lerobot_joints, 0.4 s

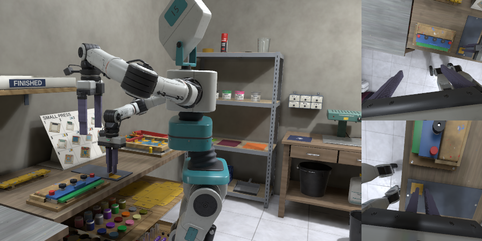R joints 68 12 -88 92 -111 88 10, 405 9 815, 0 0 -100, 94 -34 0, 18. L joints 112 70 -90 114 -74 105 -134, 380 330 1079, 0 0 -100, 0 -100 0, 128. Torso joints 381. Base. Camera -7 1341 1275, 7 -99 -15, -100 -7 3
{"right_j1.pos": 68.1, "right_j2.pos": 11.5, "right_j3.pos": -88.2, "right_j4.pos": 91.6, "right_j5.pos": -111.4, "right_j6.pos": 87.9, "right_j7.pos": 9.9, "right_grip.pos": 14, "left_j1.pos": 112.2, "left_j2.pos": 69.7, "left_j3.pos": -90.4, "left_j4.pos": 114.0, "left_j5.pos": -74.3, "left_j6.pos": 105.4, "left_j7.pos": -133.6, "left_grip.pos": 100, "t1.pos": 381.3, "forward.pos": 0.0, "left.pos": 0.0, "turn_left.pos": 0.0}

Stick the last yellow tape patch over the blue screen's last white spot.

{"right_j1.pos": 67.3, "right_j2.pos": 11.0, "right_j3.pos": -89.1, "right_j4.pos": 90.2, "right_j5.pos": -112.6, "right_j6.pos": 86.9, "right_j7.pos": 9.7, "right_grip.pos": 0, "left_j1.pos": 112.2, "left_j2.pos": 69.7, "left_j3.pos": -90.4, "left_j4.pos": 113.9, "left_j5.pos": -74.3, "left_j6.pos": 105.3, "left_j7.pos": -133.6, "left_grip.pos": 100, "t1.pos": 381.2, "forward.pos": 0.0, "left.pos": 0.0, "turn_left.pos": 0.0}
